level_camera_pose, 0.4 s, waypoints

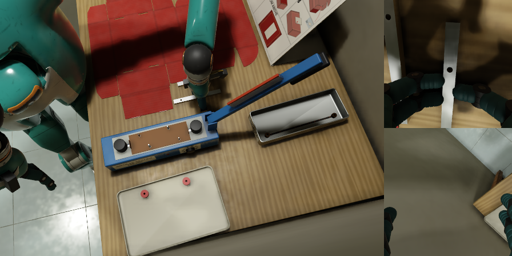R -361 546 50, -23 88 -42, 52 48 71, 126, tips 0 -75 146, 12 74 147, -12 74 147. L -16 829 409, -1 100 7, 24 7 -97, 8, tips 0 14 129, 12 -12 130, -12 -12 130. Base. Camera 829, -4 94 34, 100 5 0
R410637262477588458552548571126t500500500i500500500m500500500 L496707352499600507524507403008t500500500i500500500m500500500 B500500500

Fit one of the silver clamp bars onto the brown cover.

L496706352499600507524507403000t500493497i500505497m500506497
